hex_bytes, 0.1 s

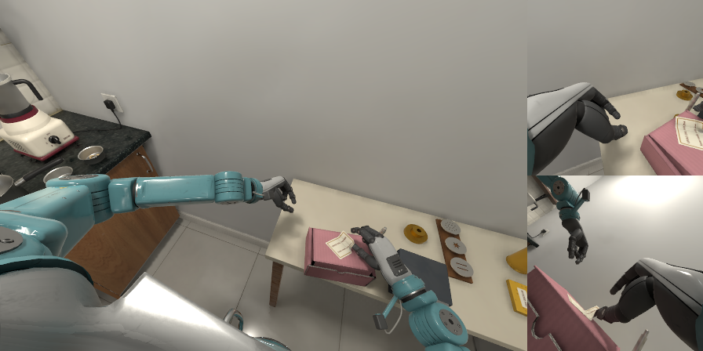R 249 526 267, -26 59 76, -19 -81 56, 23, tips 17 15 126, 15 63 125, 7 43 74. L 83 512 363, 61 77 -21, -33 0 -94, 7, tips 15 -31 124, 15 -63 125, 7 -43 74. Base. Camera 1468, 0 73 69, 100 0 0

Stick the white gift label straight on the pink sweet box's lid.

7FC7FD722800800800D477FF8237FB8008008008008008007F2804768800800800EC5800800800800800800800800800800800800
